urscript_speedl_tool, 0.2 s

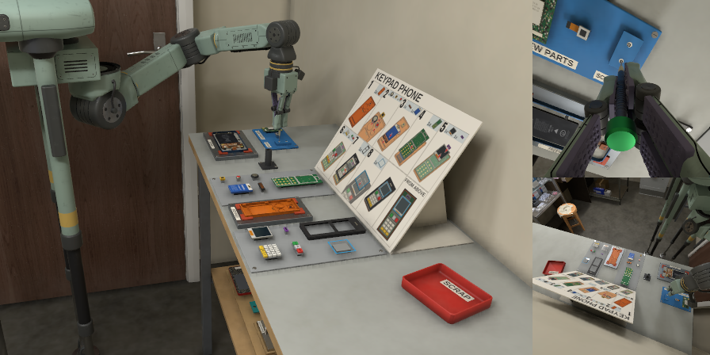R 50 492 1441, -1 100 1, 67 1 -74, 6. Base. Camera 1420, 1 42 91, 100 -3 0

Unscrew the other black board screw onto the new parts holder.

speedl(in_tool([-0.002, -0.004, 0.003, 0.00, 0.00, 0.00]), a=5)
rq_move(254)
set_base([0.000, 0.000, 0.00])
